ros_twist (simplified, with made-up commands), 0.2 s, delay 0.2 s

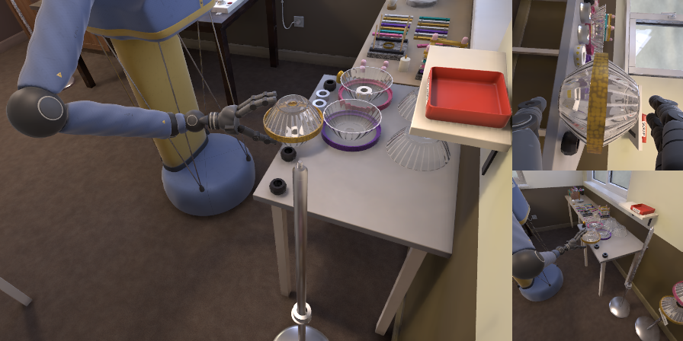R 604 -207 812, 88 47 -5, 4 3 100, 152, tips 0 -92 177, 15 90 178, -15 91 178. Base. Camera 1082 -972 1500, -42 56 -71, 85 51 -10

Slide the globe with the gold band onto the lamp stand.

twist: {linear: {x: 0.043, y: 0.024, z: 0.001}, angular: {x: 0.00, y: 0.00, z: 0.00}}
gripper: {position: 0.152}
thumb: {thumb_x: 0.000, thumb_y: 0.000, thumb_z: 0.000}
index: {index_x: 0.000, index_y: 0.000, index_z: 0.000}
middle: {middle_x: 0.000, middle_y: 0.000, middle_z: 0.000}
cmd_vel: {linear: {x: 0.000, y: 0.000}, angular: {z: 0.00}}
